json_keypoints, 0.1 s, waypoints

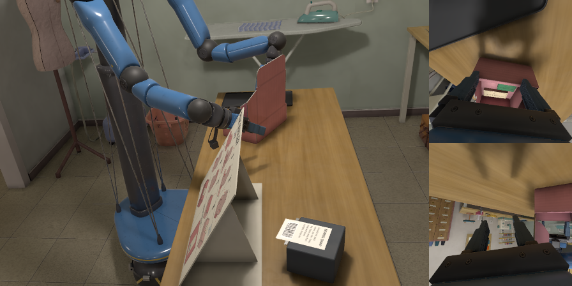R 690 -87 118, 37 76 -53, -93 30 -22, 52. L 529 237 83, 2 -38 -93, 100 4 0, 89. Base. Camera 1409 -1092 749, -59 65 -48, 77 63 -10
{"right": {"points": [645.5, -178.2, 182.3, 723.5, -97.9, 126.2, 656.9, -76.2, 110.5]}, "left": {"points": [526.3, 282.6, 194.2, 583.2, 239.4, 83.4, 473.9, 234.9, 83.0]}, "base": [0.0, 0.0, 0.000]}

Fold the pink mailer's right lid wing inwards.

{"right": {"points": [630.3, -149.6, 182.2, 708.5, -70.2, 125.0, 642.0, -47.9, 110.1]}, "left": {"points": [522.9, 280.3, 179.6, 580.4, 238.7, 68.3, 470.7, 233.9, 67.6]}, "base": [-0.4, -0.2, 0.000]}
